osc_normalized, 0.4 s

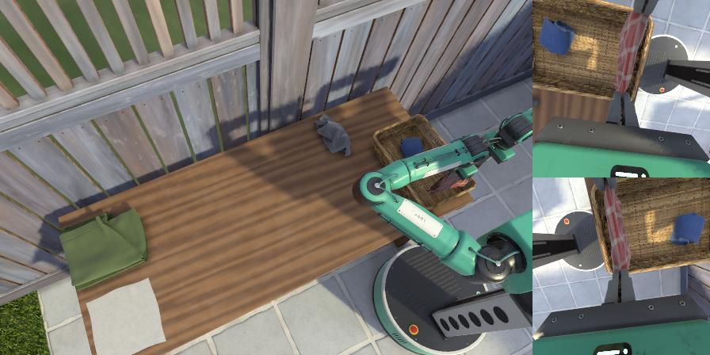R 388 -82 1068, -1 14 -99, 100 0 -1, 2. L 393 53 1068, 0 -13 -99, -100 -1 1, 3. Base. Camera 136 956 2326, 39 -19 -90, -43 -90 1

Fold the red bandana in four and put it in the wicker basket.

[-0.013, -0.089, -0.213, 0.002, 0.000, 0.015, 0.95, -0.016, -0.097, -0.214, 0.000, 0.000, 0.000, 0.89, 0.000, 0.000, 0.000]
